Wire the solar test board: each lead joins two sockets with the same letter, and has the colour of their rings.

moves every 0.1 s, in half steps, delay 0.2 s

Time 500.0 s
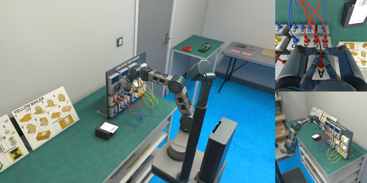C532 R477731620453582533412459475028t500472658i528500658m500518657r481500658e572681566

R491492507503500503500
R489492506504500506500
R488492508507500509500
R486490507508500512500
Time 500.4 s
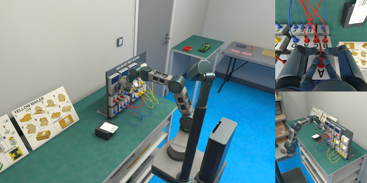C532 R477731620453582533412459474027t500472658i528500658m500518658r482500658e572681566

R486488507510500513500
R485486509509500515500
R486488507508500512500m500496498r505500499
Rm500494497r507500499
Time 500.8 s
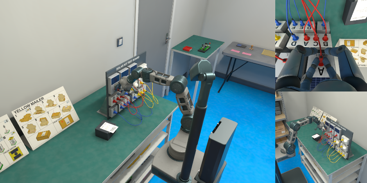C532 R476729621447576537415455472028t500472658i528500658m500518659r482500658e574680565

R492496503503500503500m500491496r509500498
Rm500488494r511500496
R490500504m500486493r513500495
R490502504m500484492r514500493
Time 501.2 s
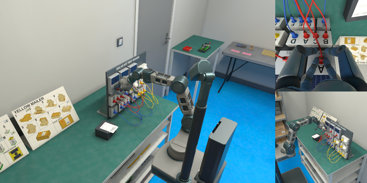C532 R476729621445574539417453471029t500472658i528500658m500519659r482500659e576680564

R490502504
hold
hold
hold
